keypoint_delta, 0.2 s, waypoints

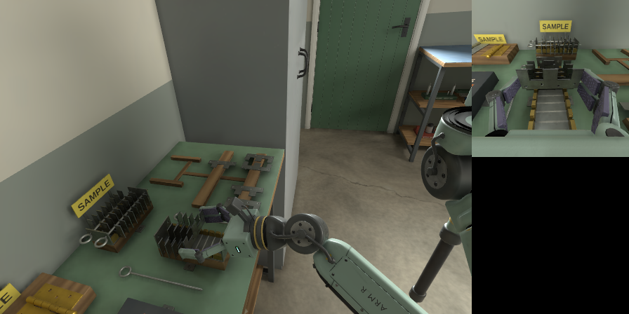R -127 437 386, -91 27 30, 32 0 95, 99. Base. Camera 1356, -5 54 84, 100 9 0

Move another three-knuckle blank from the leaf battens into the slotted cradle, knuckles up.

R500514500502497509493497487 B500500500
